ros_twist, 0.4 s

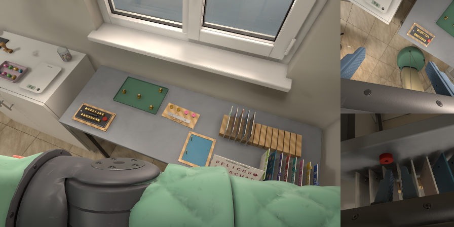R 235 -791 800, 65 -21 -73, 31 95 0, 15. L 677 423 1417, 0 0 -100, 0 -100 0, 110. Base. Camera 46 -337 1783, 51 7 -85, 7 -100 -4

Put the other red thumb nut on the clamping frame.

right_twist: {linear: {x: -0.032, y: -0.008, z: 0.028}, angular: {x: 0.18, y: 0.63, z: 0.01}}
right_gripper: {position: 0.040}
left_twist: {linear: {x: 0.001, y: -0.001, z: 0.000}, angular: {x: 0.00, y: 0.00, z: 0.00}}
left_gripper: {position: 0.110}
cmd_vel: {linear: {x: 0.000, y: 0.000}, angular: {z: 0.000}}
